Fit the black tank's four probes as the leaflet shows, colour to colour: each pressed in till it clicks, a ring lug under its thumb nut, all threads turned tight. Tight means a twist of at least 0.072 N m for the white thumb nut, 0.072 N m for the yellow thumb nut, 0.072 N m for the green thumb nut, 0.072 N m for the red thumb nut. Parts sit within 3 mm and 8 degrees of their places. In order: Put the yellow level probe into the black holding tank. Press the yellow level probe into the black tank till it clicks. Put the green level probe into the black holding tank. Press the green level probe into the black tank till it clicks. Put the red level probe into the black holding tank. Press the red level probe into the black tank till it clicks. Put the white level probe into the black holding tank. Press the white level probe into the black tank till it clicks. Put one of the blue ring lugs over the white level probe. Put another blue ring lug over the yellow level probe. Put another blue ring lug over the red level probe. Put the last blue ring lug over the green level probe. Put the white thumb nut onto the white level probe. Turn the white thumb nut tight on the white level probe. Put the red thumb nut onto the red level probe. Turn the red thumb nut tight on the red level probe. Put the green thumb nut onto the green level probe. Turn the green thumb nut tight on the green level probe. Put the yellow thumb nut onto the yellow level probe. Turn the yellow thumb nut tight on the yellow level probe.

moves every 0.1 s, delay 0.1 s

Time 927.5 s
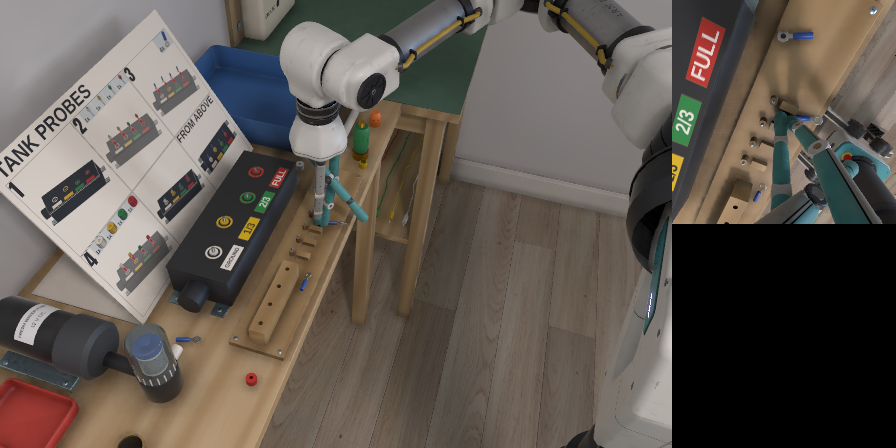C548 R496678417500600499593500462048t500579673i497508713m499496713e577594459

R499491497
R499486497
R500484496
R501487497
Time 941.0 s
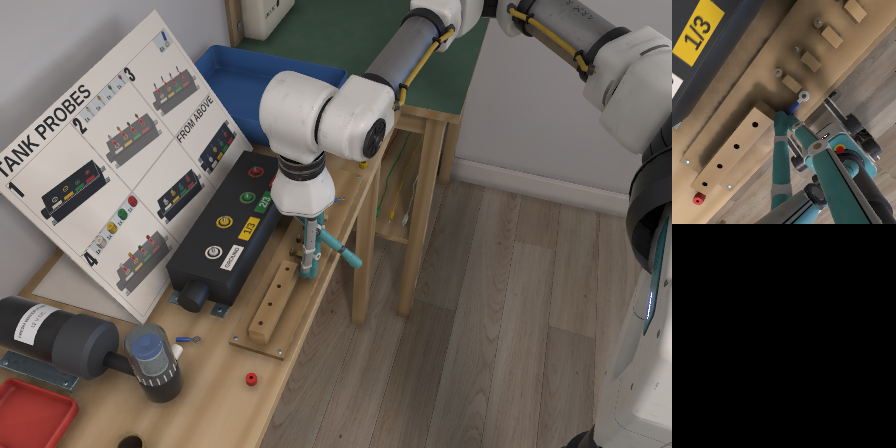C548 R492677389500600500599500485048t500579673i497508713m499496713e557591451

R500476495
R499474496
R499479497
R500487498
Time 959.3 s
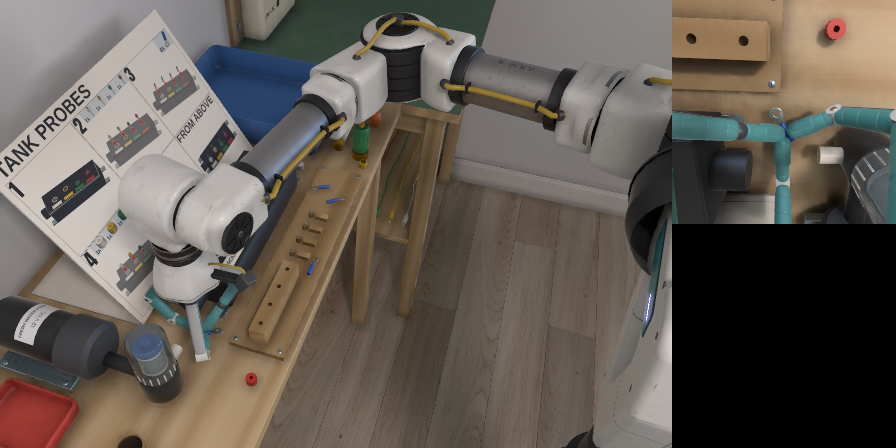C548 R456686361500600500428500431003t500494667i509505668m494502668e524608423

hold
hold
R500483503
R499468510500503500500i494497497m505499497
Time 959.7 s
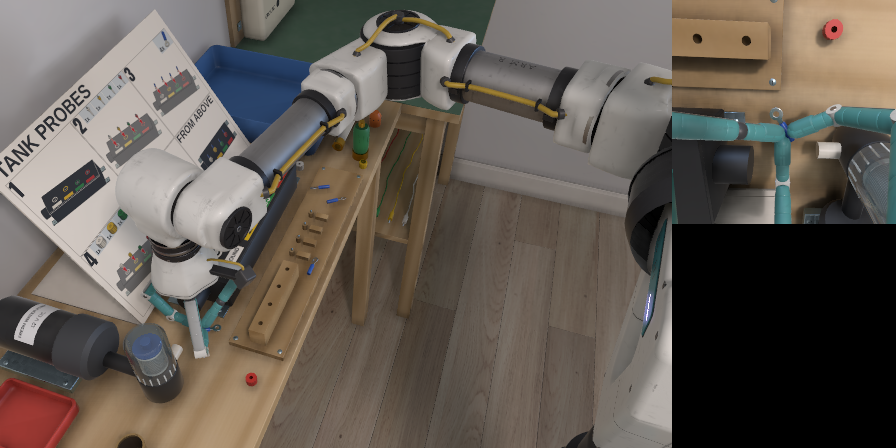C548 R456685362500600500428500431003t500494667i509505667m494502667e524607424

R497458525500512500500
R496460540501522500500e513478518
R494472553501531499500t500503498e517483521
R494484560501535499500e519490522
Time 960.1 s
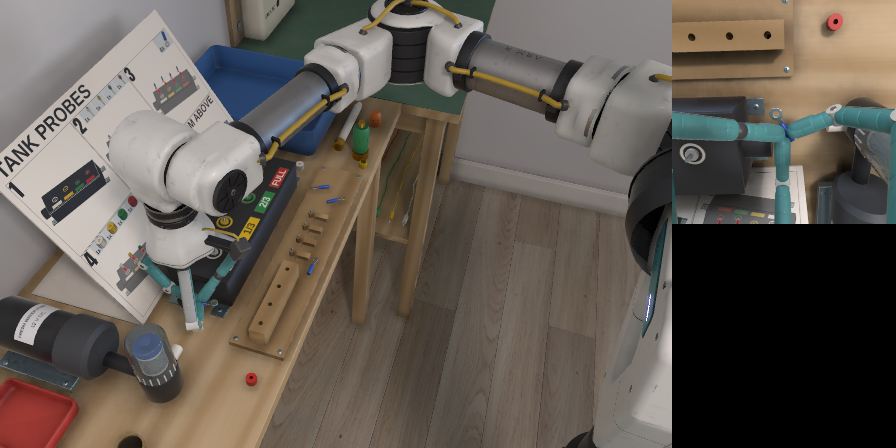C548 R455673371500600500419500442003t500494666i509505667m494502667e528601429

R494494558500532499500e519497520
R495499551500524500500
R496505535501515500500
R498510520
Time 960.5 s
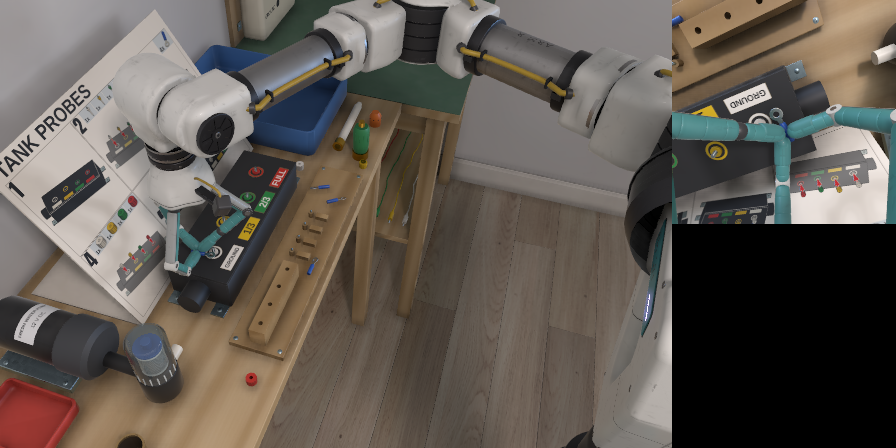C548 R453671389501600500404500472003t500494666i509505667m494502667e534600434

R499510507501503500500
R500506502
hold
hold
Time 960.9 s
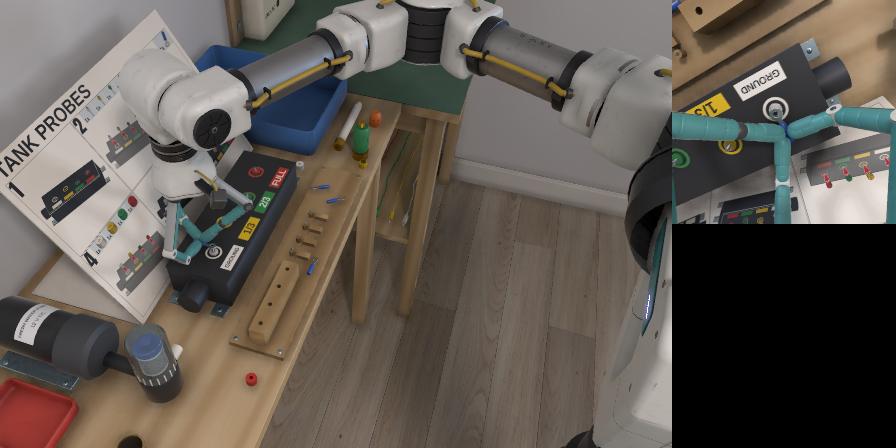C548 R453674393501600500403501476003t500494666i509505667m494502667e534601435

hold
R501500499
R500501499500500501500
R500502500
R499502500
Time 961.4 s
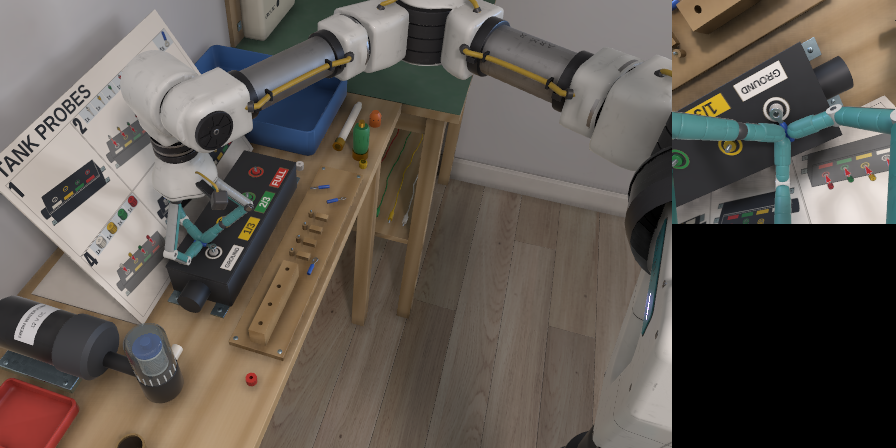C548 R452675393500600500403500476003t500494666i509505667m494502667e534602435

hold
R500500498
R501500498
hold
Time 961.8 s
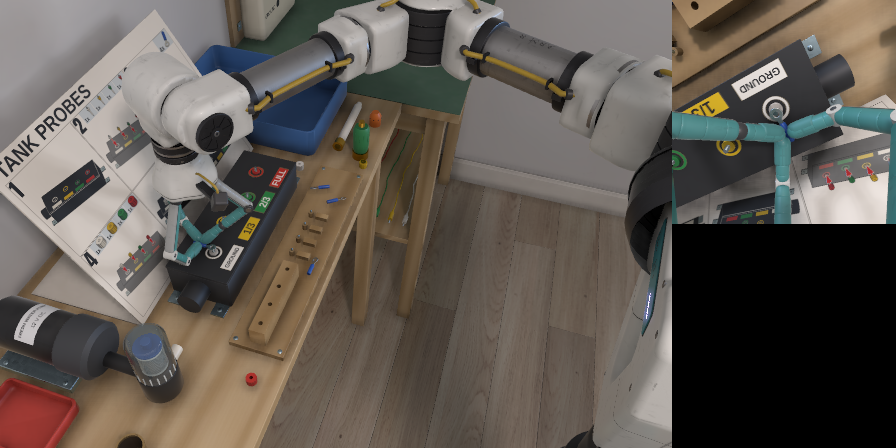C548 R452675393500600500403500476003t500494666i509505667m494502667e534602435

R501500500
hold
R500500500
hold
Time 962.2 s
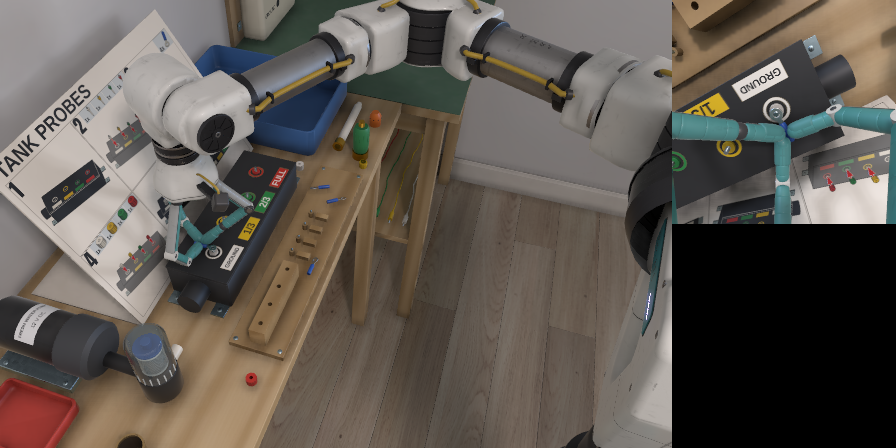C548 R452676393500600500403500476002t500494666i509505667m494502667e534602435

R500500499
R500501499
R501502498
R501502498
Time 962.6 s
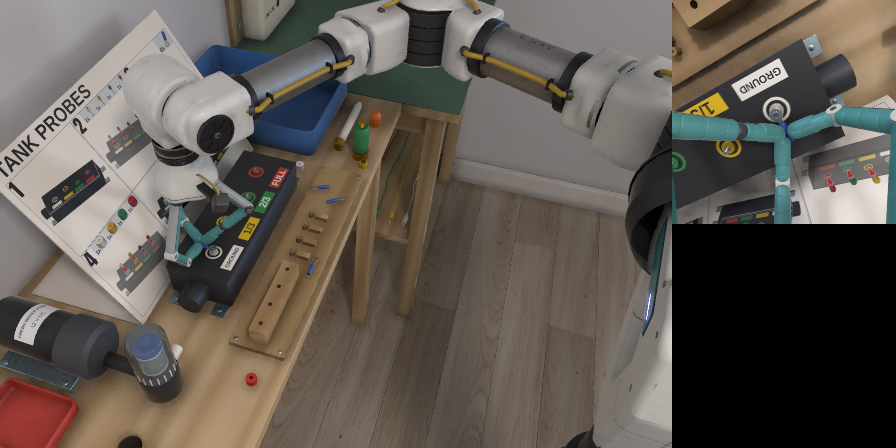C548 R452676393500600500403500476002t500494666i509505667m494502667e534603435

R501502498
hold
hold
hold
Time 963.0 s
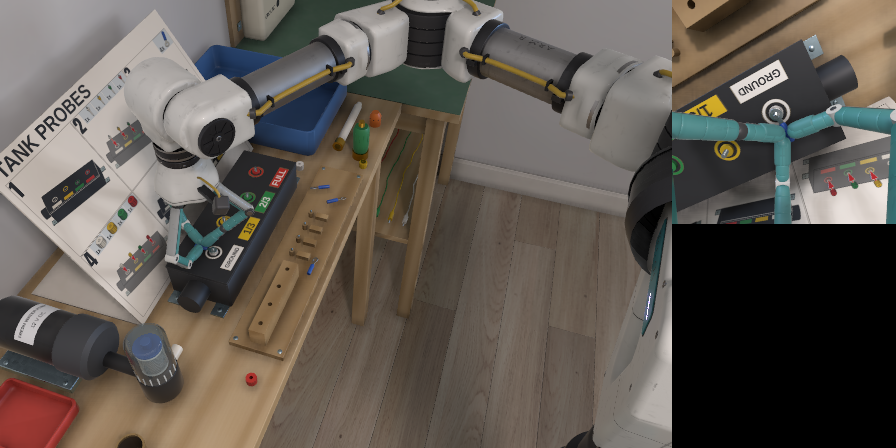C548 R452677393500600500403500476002t500494666i509505667m494502667e534603435

Rt500502499
Rt500499500i496498498m502500498
Rt500494500i501501499m497504499
Rt500491501i504503500m493506500
Rt500491501i505503500m493506500
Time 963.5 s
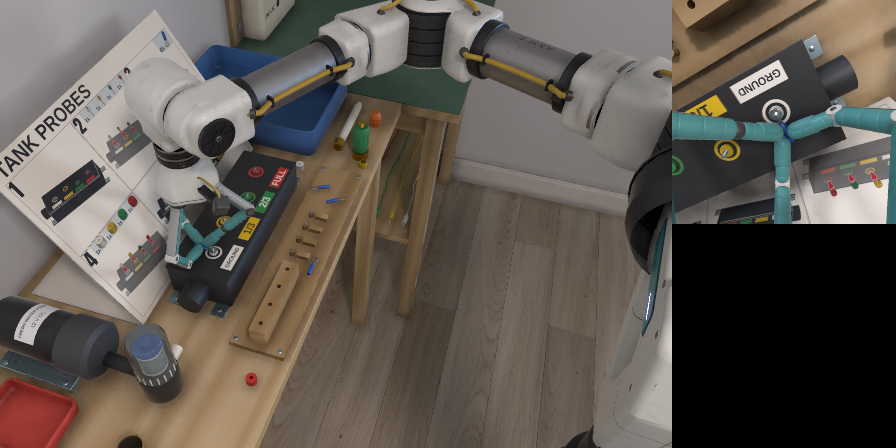C548 R452677393500600500403500476009t500489666i510506667m491505667e534603435

Rt500495501i504502501
R500498499
R500495499
R500490499
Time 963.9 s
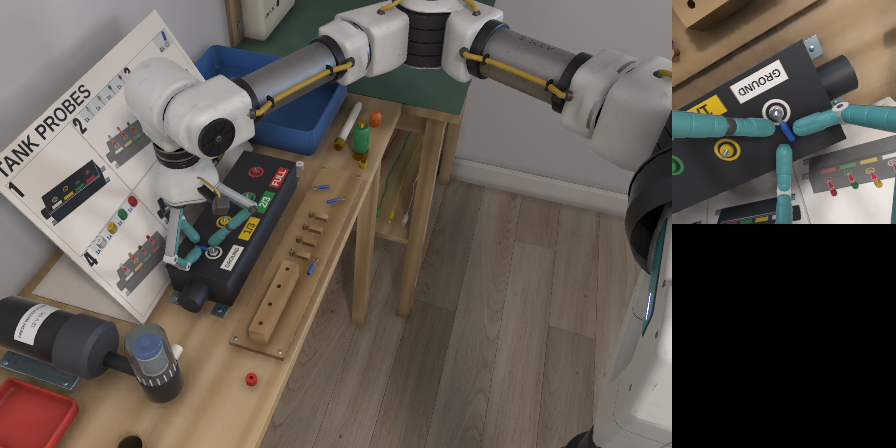C548 R452677393500600500403500476019t500484667i514508668m486508667e534603435

R501485499
R501481498
R501478499
R501477499
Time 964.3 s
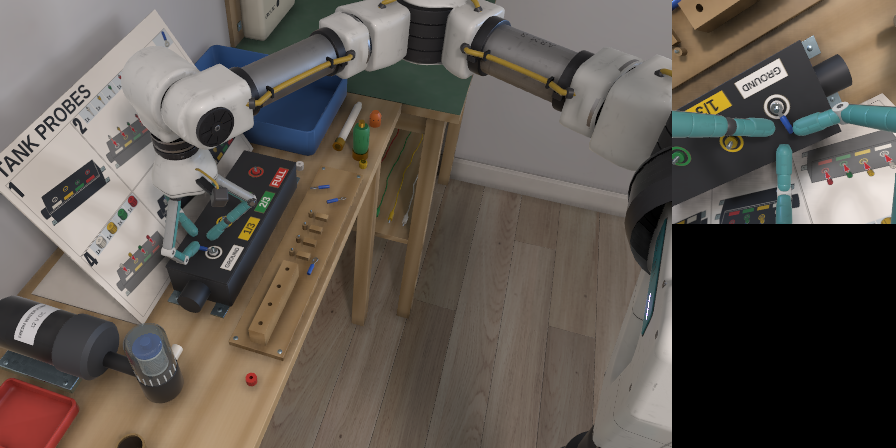C548 R452672393500600500403500476019t500484667i514508668m486508667e534601435

R500482499
hold
hold
hold
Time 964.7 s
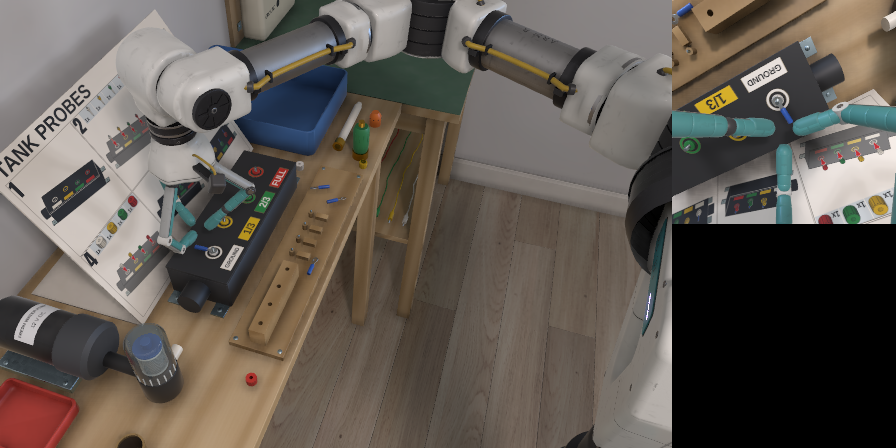C548 R452667393500600500403500476020t500484667i514508668m486508667e534599435

hold
R508500498500488500500
R515501498500476500500e509499509
R525503498500460500500e515500514
R531504498500449500500
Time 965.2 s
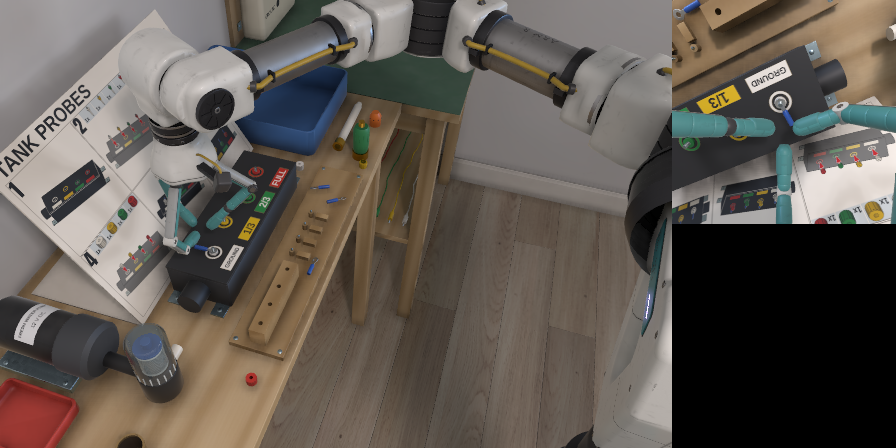C548 R455668393500600500408500462020t500484667i514508668m486508667e537598438

R535505498500442500500
R537505498500438499500
R538505497500437499500e524504518
R538505497500436499500e524503517
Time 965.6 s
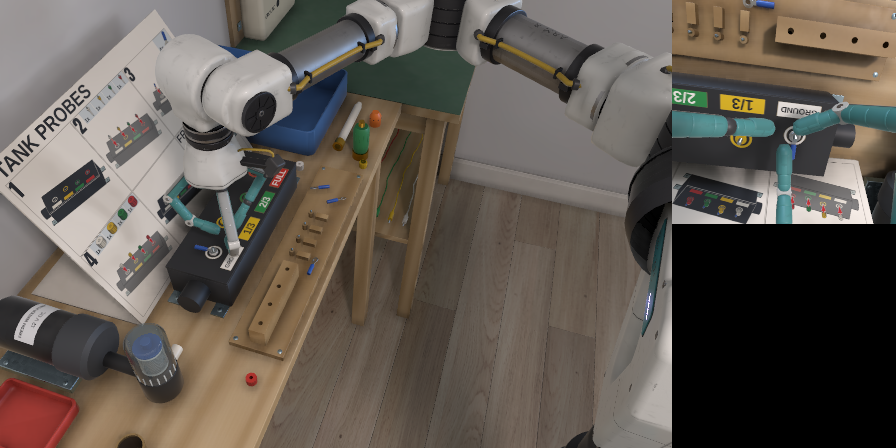C548 R466670393500600500449500414020t500484667i514508668m486508667e544600444

R538505497500436500500e524502516
R538505498500436500500e525503516
R538506498500436500500
R538506498501437499500
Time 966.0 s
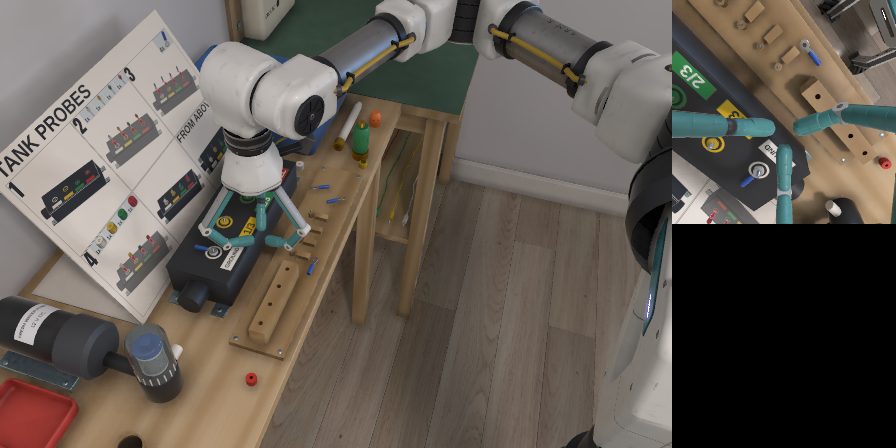C548 R478671392499600500518500402020t500484667i514508668m486508667e552601449

R536505498501439499500
R533504498501443499500
R528503498500452499500
R522503497500463500500e516500508
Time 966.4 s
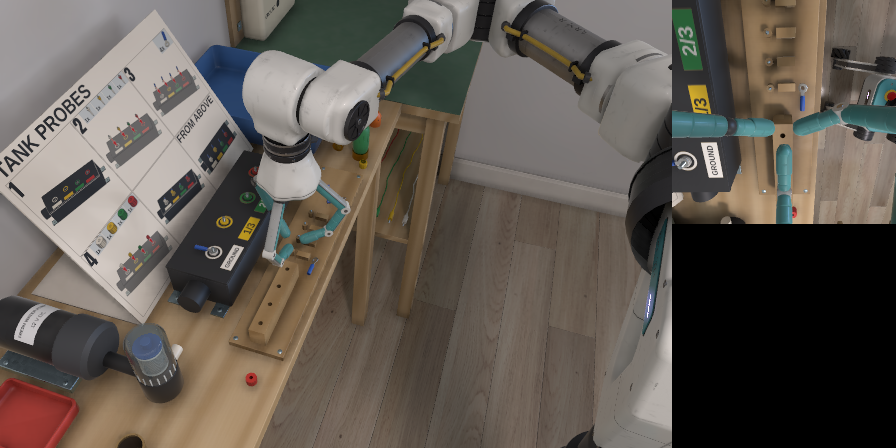C548 R490674392500600500576500435020t500484667i514508668m486508667e559602452

R514501498500477500500
R507500498
hold
hold
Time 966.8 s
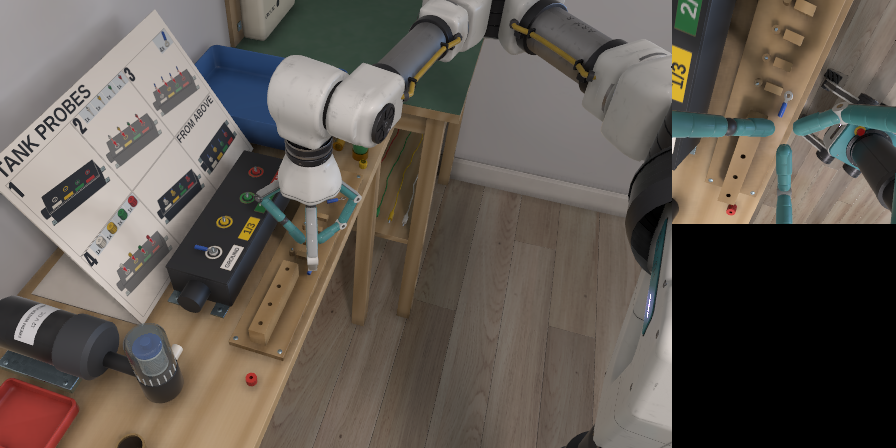C548 R494674392500600500590500457020t500484667i514508668m486508667e561602454

hold
R500513499
R500526498
R501536498
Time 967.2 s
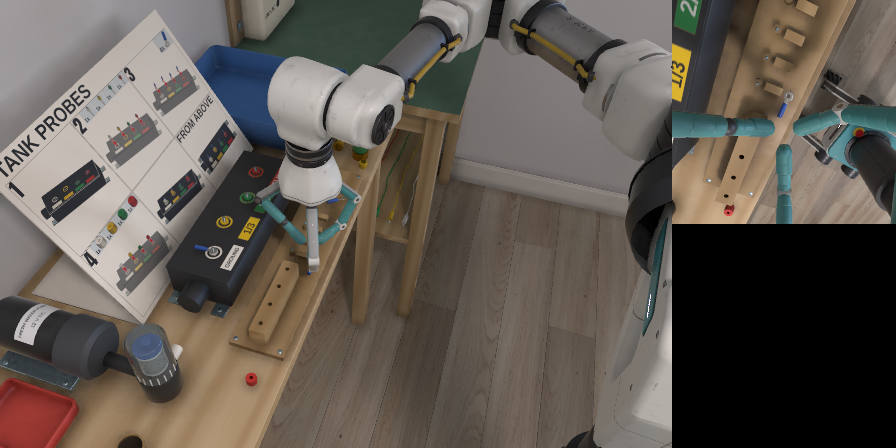C548 R494678392500600500590500457020t500484667i514508668m486508667e561603454

R501535499
R501529499500500500500
R500522499
R500513499
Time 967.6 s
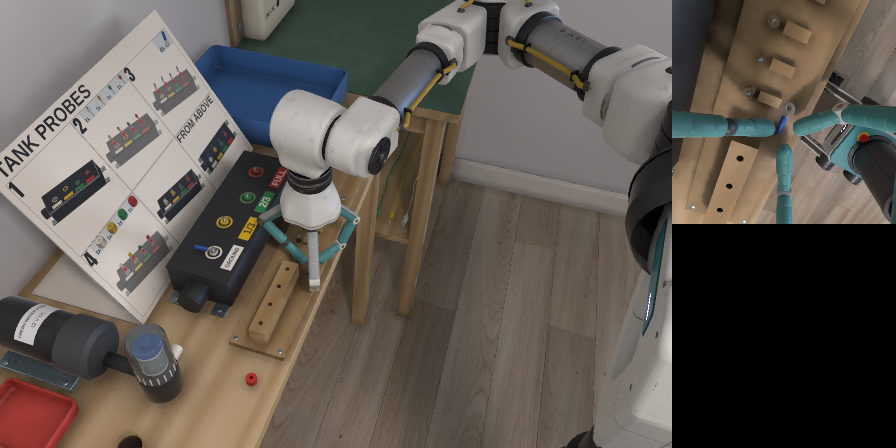C548 R494688392500600500590500457020t500484667i514508668m486508667e561609453

hold
hold
hold
Rt500503500i497499500m502499500
Rt500505500i496497500m504498500
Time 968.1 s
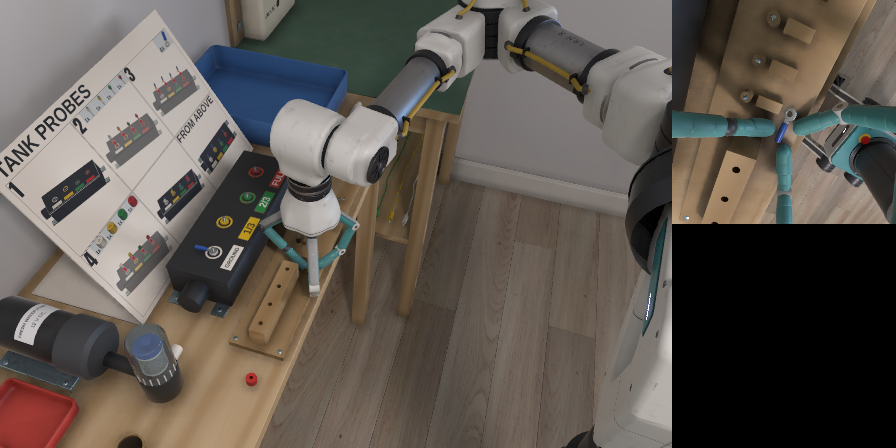C548 R494690392500600500590500457019t500484667i514508668m486508667e561610453

Ri496497500
Rt500505500i496497500m504497500
Rt500505500i495498500m504497500
Rt500505500i495498500
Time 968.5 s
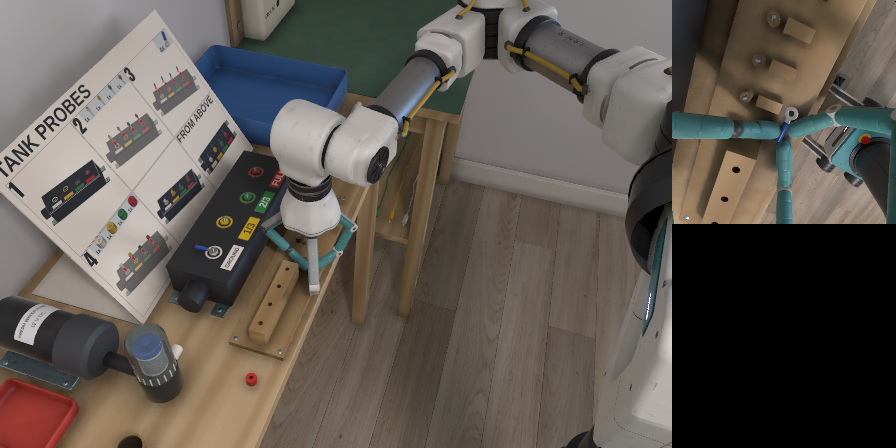C548 R494690392500600500590500457007t500491668i508505668m491506668e561610453

Rt500501499i499499499m501499499
Rt500502498i497497497m504497497
Rt500503497i497496496m505497496
R501497499t500504498i496496497m505496497
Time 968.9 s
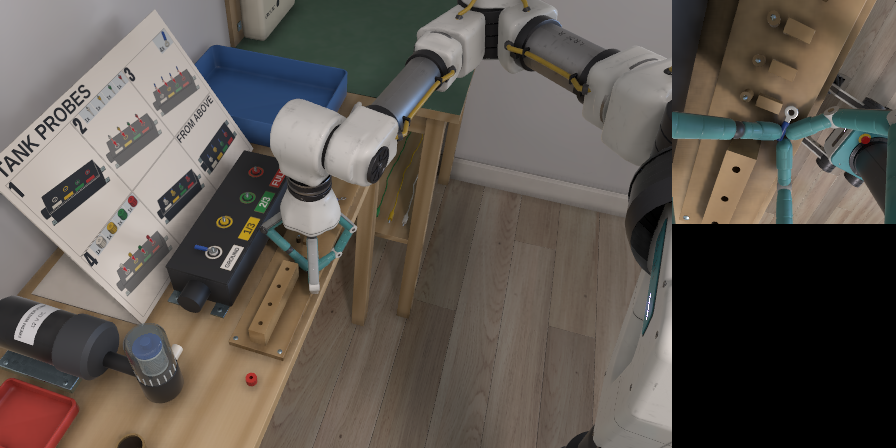C548 R494690392500600500590500457005t500491667i507505667m492505667e561610453

R501493499
R500489499
R500485498m503498498
R500482498
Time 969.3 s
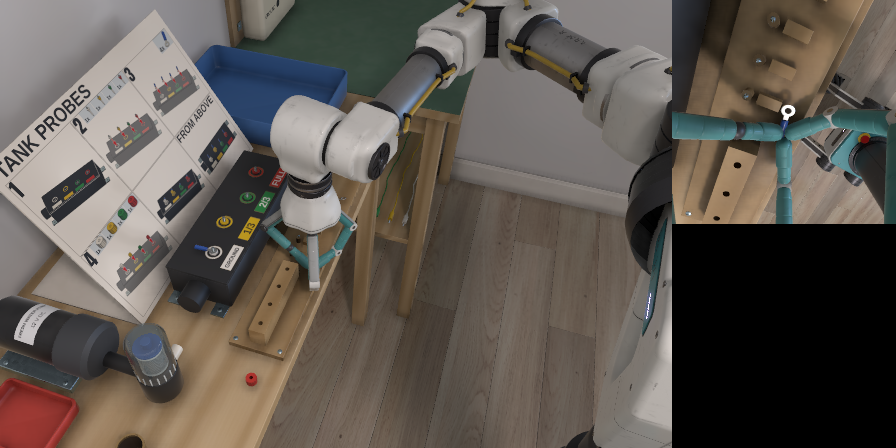C548 R494687392500600500590500457003t500492666i507504667m493504667e562609453

R501481499
R501485499
hold
hold
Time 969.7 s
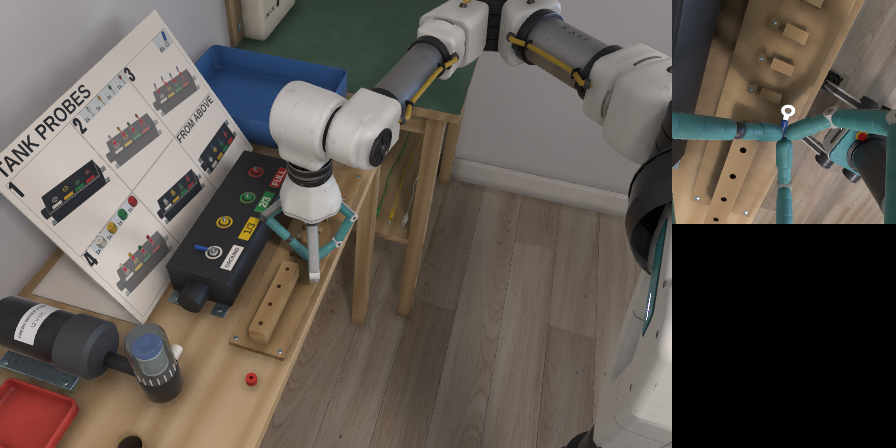C548 R494683392500600500590500457003t500492666i507504667m493504667e562607453

hold
hold
R494487501500507500500
R488476504500517500500e496486499
R478467508500532500500i497495496
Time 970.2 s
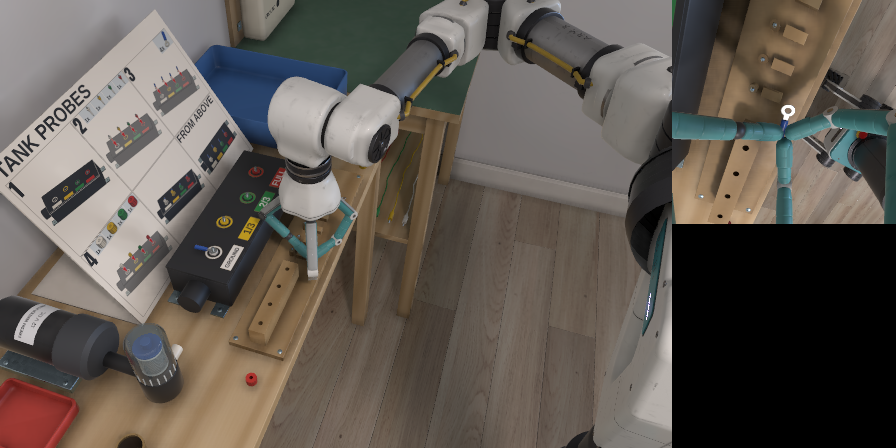C548 R493679392500600500587500451003t500492666i507504667m493504667e561605453

R471468510500544500500
R462476513500553500500
R457486515500558500500
R453493516501560500500e477496487
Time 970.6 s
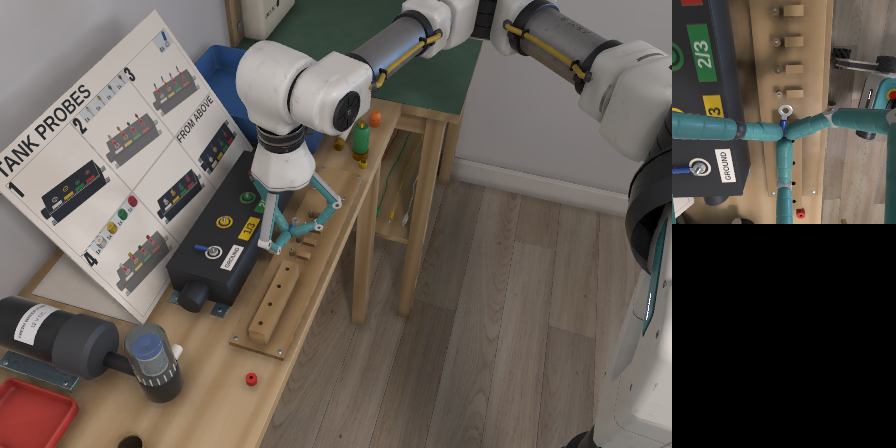C548 R482671397500600500550500413003t500492666i507504667m493504666e555601451

R452497517501560500500e475497485
R450498517501558500500e473497483
R449499518500554500500
R452499517500546501500
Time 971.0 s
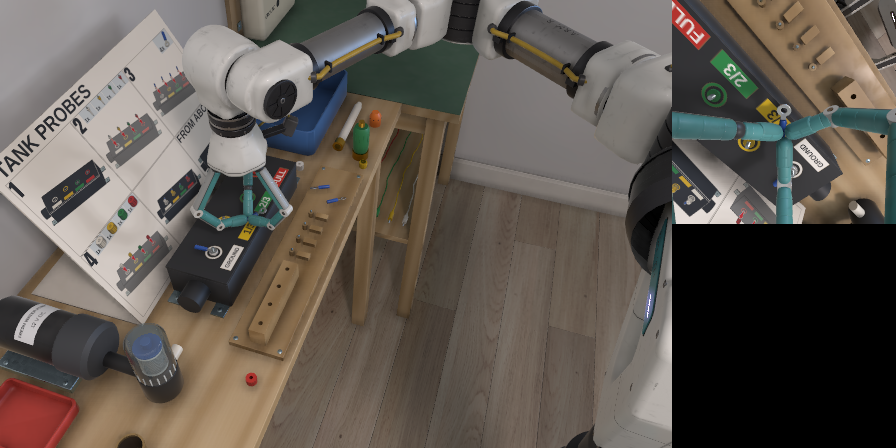C548 R465671403501600500486500401003t500492666i507504667m494504666e546600445

R459500514501537501500
R473505509501524501500t500502500i496496497m501499499
R484510505501514501500i497497498m500499500
Rt500501500
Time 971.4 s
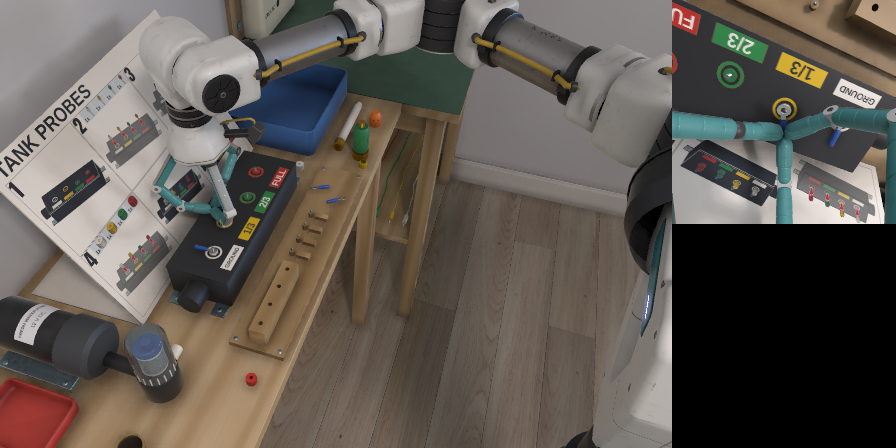C548 R454672407501600500454500411003t500492667i507504667m493504666e540601440

R498505500i497497497
R500501499
hold
hold
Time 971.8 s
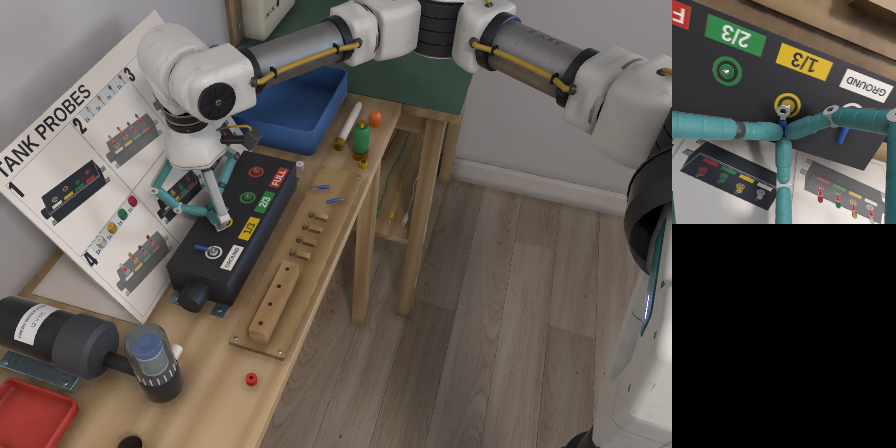C548 R454674407500600500452500412003t500492667i507504668m493504667e540602440

Rm501500500
R501498499500505500500
R501498499500513500500
R502499500500520500500
R502499500500522500500e502499501
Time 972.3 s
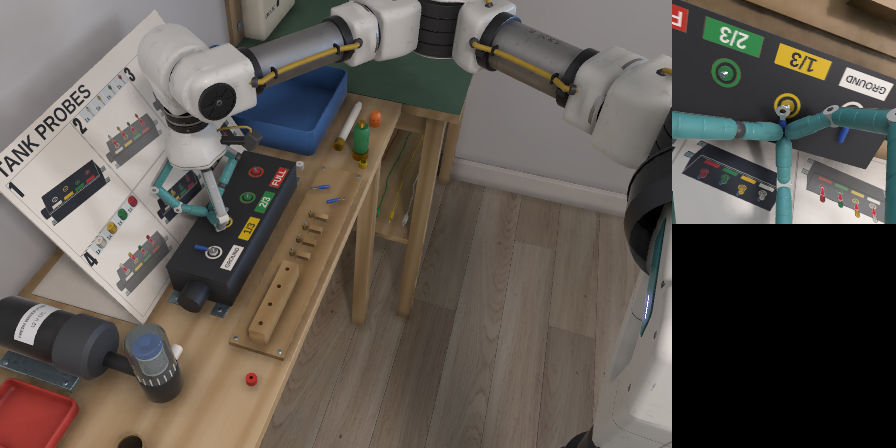C548 R454674407500600500446500416003t500492667i508504668m493504667e540602440

R502499500500518500500
hold
R501499499500505500500
R500499499
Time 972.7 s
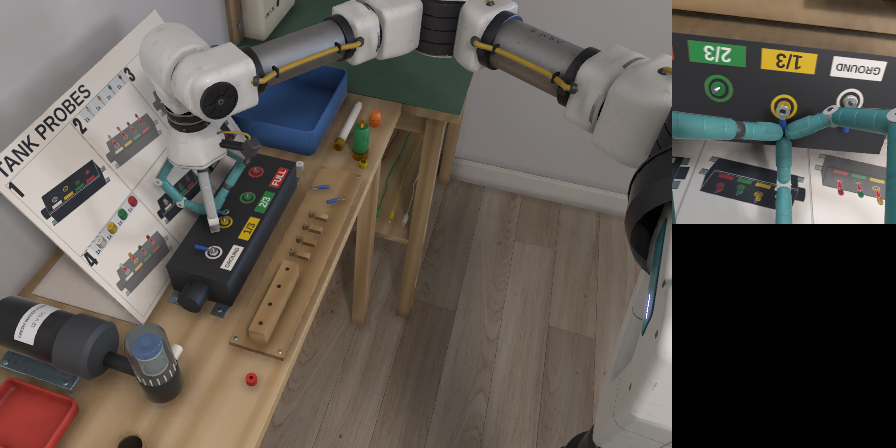C548 R454674407500600500431500427003t500492667i508504668m493504667e540602440

hold
hold
R500500498
R499501498
R499502499
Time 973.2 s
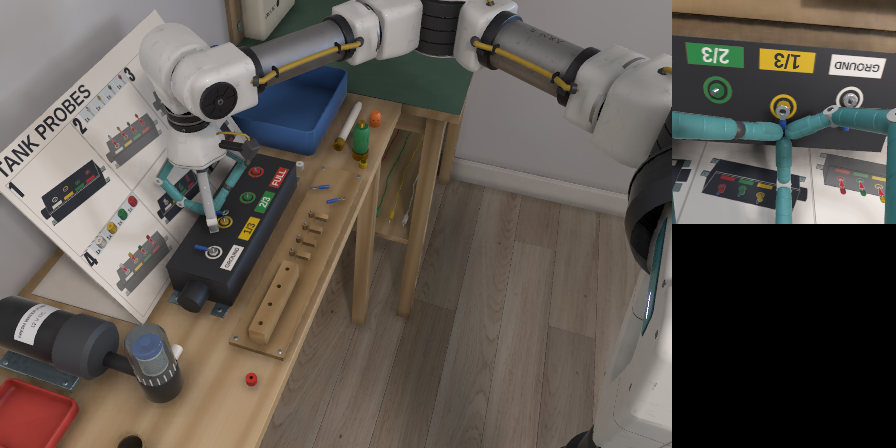C548 R454674407500600500431500428003t500492667i508504668m493504667e540602440

R499501499
hold
R500500498
hold
R501500498
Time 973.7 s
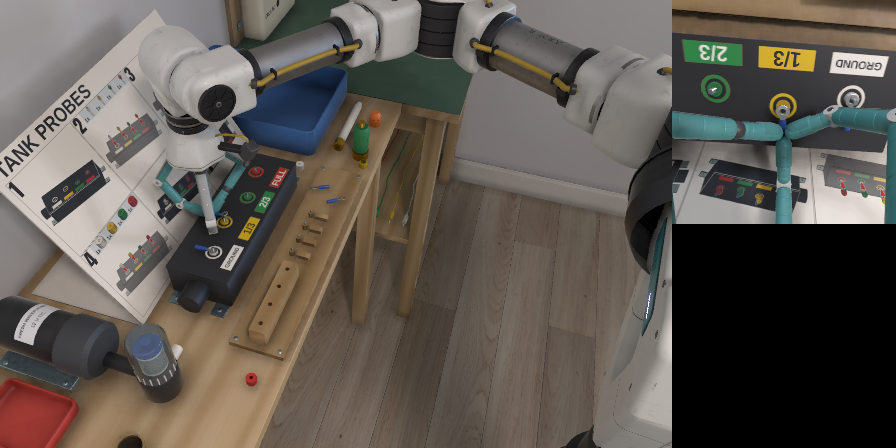C548 R454675407500600500431500428003t500492667i508504668m493504667e540602440

R501500499
hold
R500500500
R499500499
hold
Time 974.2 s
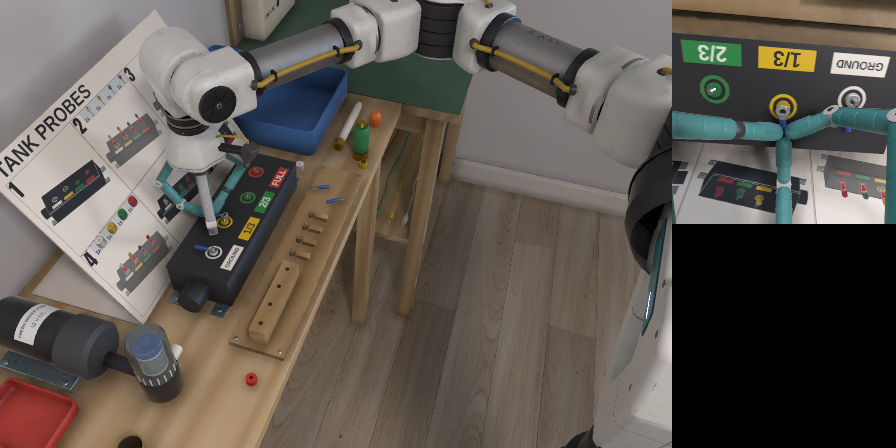C548 R453676408500600500431500428003t500492667i508504668m493504667e540602440

R500501498
R501502498501501500500
R502503499501502500500
hold
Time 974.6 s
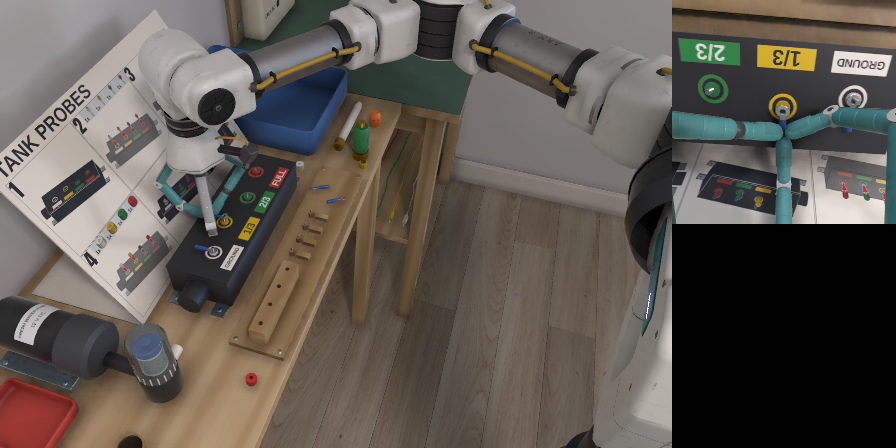C548 R453677408500600500430500429003t500492667i508504668m493504667e540603440

hold
hold
Ri497497498m501500500
Ri499499499m501500500
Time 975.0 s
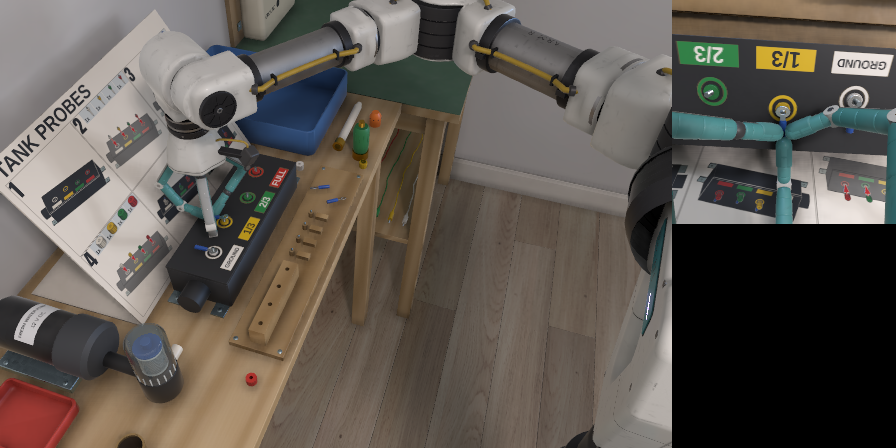C548 R454677408500600500429500429003t500492667i508504667m493504667e540603440

Rt500499500i501500500m499500500
Rt500498500i501501500m498501500
Rt500497500i502501500m497501500
Rt500497500i503501500m497502500
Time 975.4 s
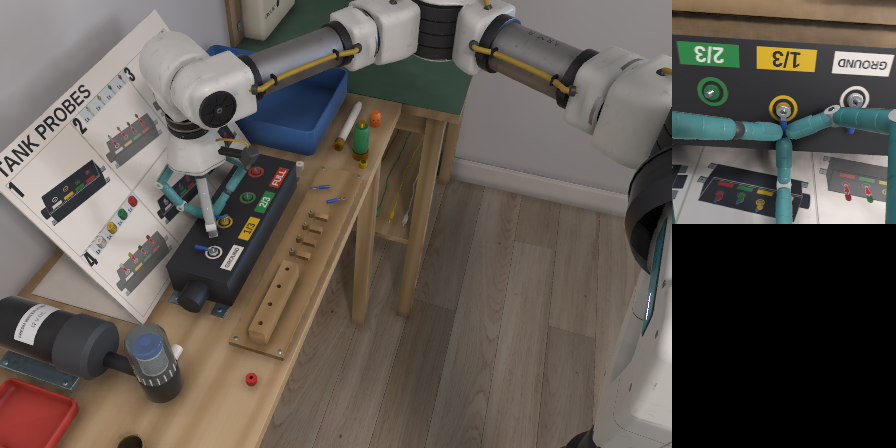C548 R454677408500600500429500429007t500490666i509505667m492505667e540603440

Rt500494500i505503500m495503500
Rt500495501
hold
hold
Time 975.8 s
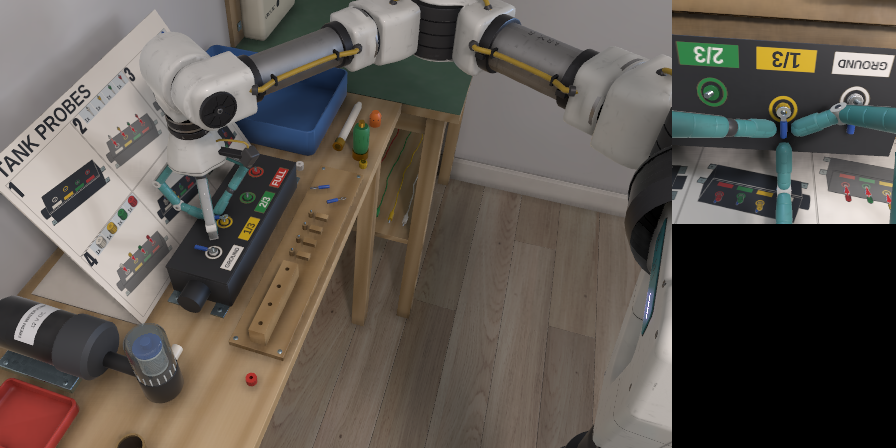C548 R454677408500600500429500429018t500484667i514508667m487508667e540603440

hold
R500495499
R500491499
R500485498
R501481498
R501477498
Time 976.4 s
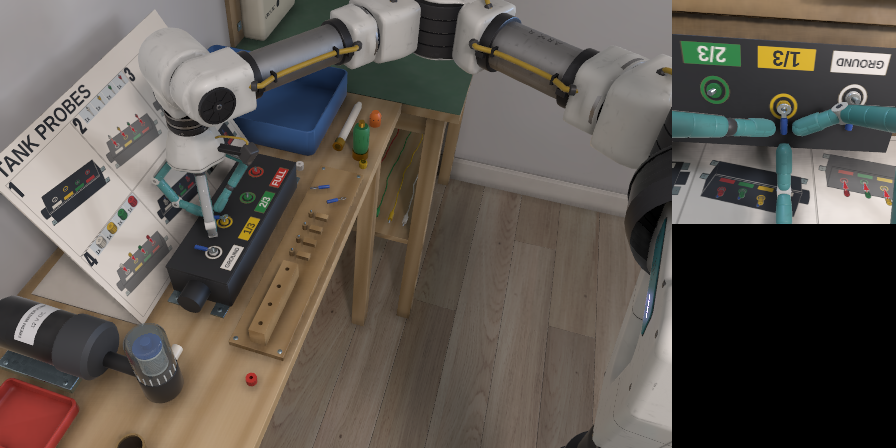C548 R453674408500600500429500429018t500484667i514508667m487508667e540602440

R501476499
R501481499
hold
hold
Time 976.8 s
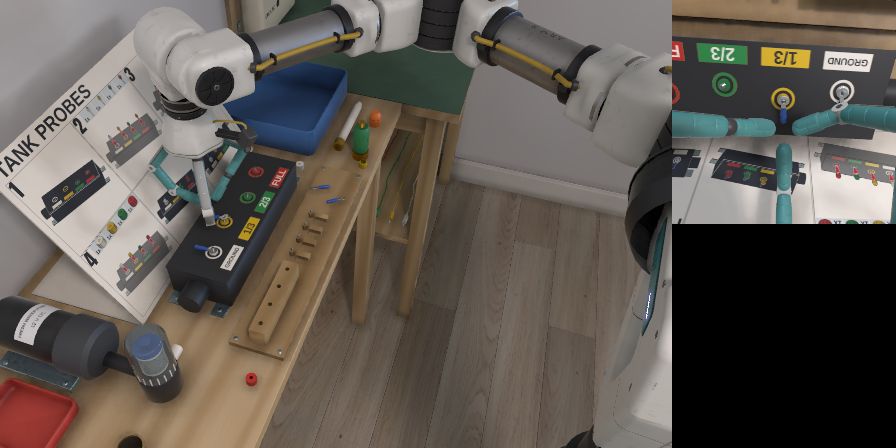C548 R454668408500600500429500429018t500484667i514508667m487508667e540599440

hold
hold
R502500498500513500500
R505502497500527500500e504501503
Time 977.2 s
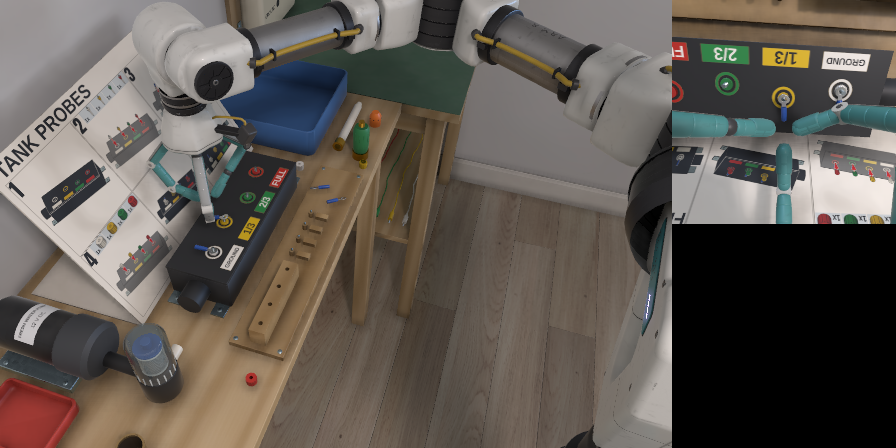C548 R454667408500600500428500431018t500484667i514508667m487508667e540599440

R508505497500544500500e507502505
R511507497500555500500e508503506
R512507496500560500500e508505506
R512507496500560500500e508505506
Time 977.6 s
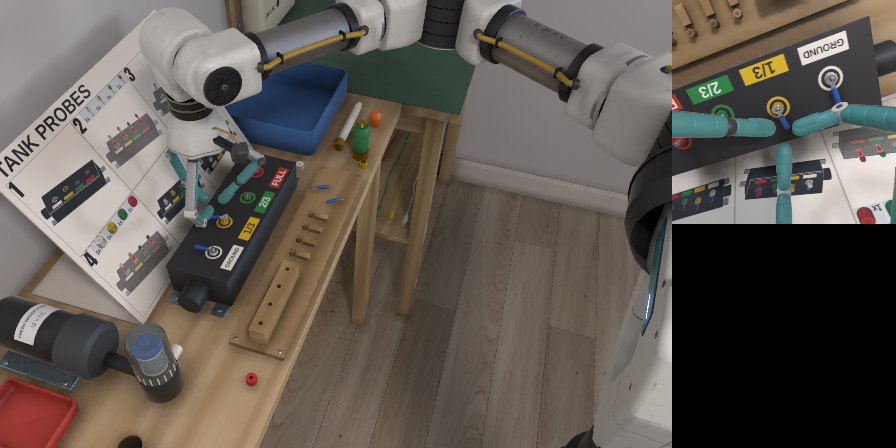C548 R457669407500600500402500479018t500484667i514508667m487508667e542599442

R509506496500551500500
R507505497500540500500
R504506498500525500500
R503507498
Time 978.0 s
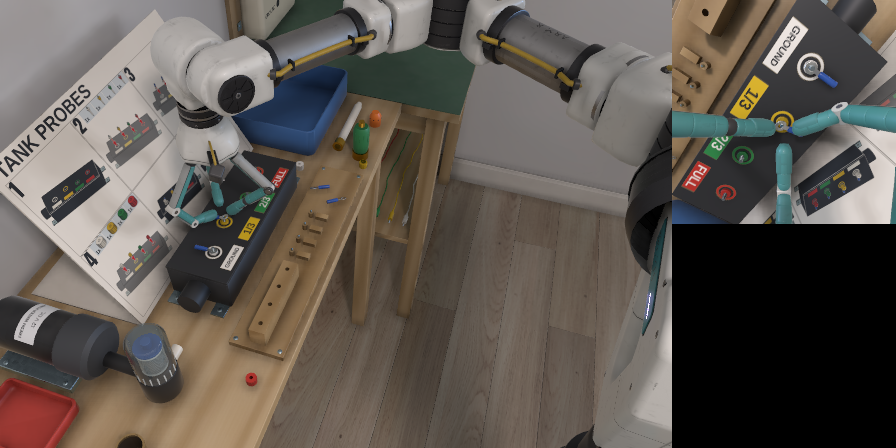C548 R459672406500600500404500528018t500484667i514508667m487508667e543601443

R502508499
R501508499
R501506499
hold
